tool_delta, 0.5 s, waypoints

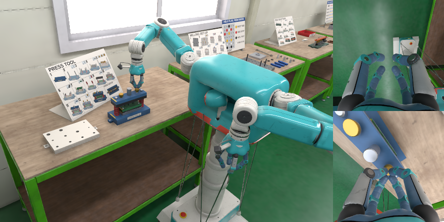R -117 628 1257, 1 100 0, 66 -1 75, 7, tips 0 -10 123, 10 0 123, 0 10 123, -10 0 123. L 253 588 626, -1 100 -1, -99 -1 14, 26, tips 0 20 123, 19 0 123, 0 -19 123, -19 0 123. Base. Camera 801, 4 53 85, 100 -7 0

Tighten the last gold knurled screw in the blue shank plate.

R500500512500500541501t500500500i500500500m500500500r500500500 L500500500t500499500i500500500m500500500r500500500
